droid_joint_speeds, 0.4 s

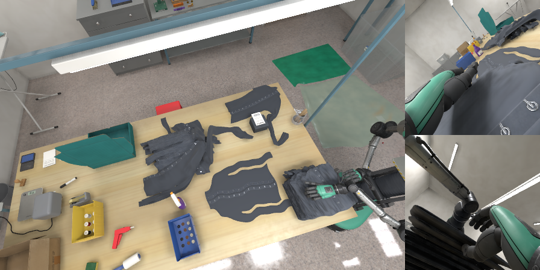R joints -8 30 -47 111 -123 -55 127, 404 -54 187, 97 16 -16, 16 1 99, 43, tips 15 18 124, 21 75 125, 4 76 126, -12 76 121, -28 78 109. L joints 48 11 -60 85 -11 -65 64, 614 -38 157, 42 -2 -91, -90 3 -42, 0, tips 64 -95 79, 22 -80 105, 5 -84 111, -13 -79 106, -32 -68 91. Torso joints 288. Base. Camera 1222 72 1450, 0 -44 -90, -99 15 -8

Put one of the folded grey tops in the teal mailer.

[0.06, -0.03, 0.01, -0.05, 0.03, 0.03, 0.01, 0.57, 0.000, 0.000, 0.000, 0.000, 0.000, 0.000, 0.000, 0.000, 0.000, 0.000, 0.000, 0.000, 0.000, 0.000, 0.000, 0.00, 0.00, 0.00, 0.00, 0.00, 0.00, 0.00, 1.00, 0.000, 0.000, 0.000, 0.003, -0.002, 0.001, 0.000, 0.000, 0.000, 0.000, 0.000, 0.000, 0.000, 0.000, 0.000, 0.000, 0.000, 0.000, 0.000]
